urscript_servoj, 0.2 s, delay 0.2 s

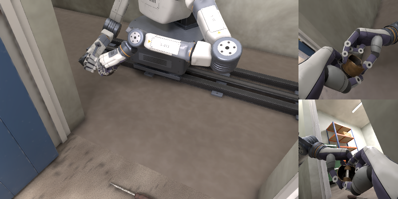R joints 25 9 -47 72 149 -53 -72, 457 141 239, -35 93 -6, 61 28 75, 21, tips 6 20 123, 16 67 125, 6 45 63, -10 43 56, -22 41 51. L joints 35 63 -55 131 33 -52 51, 466 166 216, 13 -18 -97, -92 35 -19, 19, tips 35 -23 122, 15 -68 125, 6 -46 61, -11 -43 56, -22 -42 51. Torso joints 14. Base. Camera 744 891 746, -42 -61 -67, -82 57 1
servoj([0.4341, 0.1522, -0.8153, 1.2537, 2.6088, -0.9230, -1.2504]) # right
rq_move(199) # right
set_thumb([0.006, 0.020, 0.123]) # right
set_index([0.016, 0.067, 0.125]) # right
set_middle([0.006, 0.045, 0.063]) # right
set_ring([-0.010, 0.043, 0.056]) # right
set_little([-0.022, 0.041, 0.051]) # right
servoj([0.6058, 1.1023, -0.9624, 2.2865, 0.5758, -0.9078, 0.8839]) # left
rq_move(204) # left
set_thumb([0.035, -0.023, 0.122]) # left
set_index([0.015, -0.068, 0.125]) # left
set_middle([0.006, -0.046, 0.061]) # left
set_ring([-0.011, -0.043, 0.056]) # left
set_little([-0.022, -0.042, 0.051]) # left
set_torso([0.014])
set_base([0.000, 0.000, 0.0000])

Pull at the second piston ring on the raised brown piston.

servoj([0.4359, 0.1598, -0.8113, 1.2600, 2.6118, -0.9223, -1.2459]) # right
rq_move(239) # right
set_thumb([0.018, 0.064, 0.106]) # right
set_index([0.023, 0.027, 0.104]) # right
set_middle([0.006, 0.044, 0.063]) # right
set_ring([-0.010, 0.044, 0.055]) # right
set_little([-0.021, 0.041, 0.051]) # right
servoj([0.6087, 1.0974, -0.9615, 2.2940, 0.5751, -0.9239, 0.8869]) # left
rq_move(244) # left
set_thumb([0.021, -0.063, 0.107]) # left
set_index([0.022, -0.030, 0.107]) # left
set_middle([0.006, -0.045, 0.063]) # left
set_ring([-0.011, -0.043, 0.055]) # left
set_little([-0.022, -0.042, 0.052]) # left
set_base([0.000, 0.000, 0.0002])
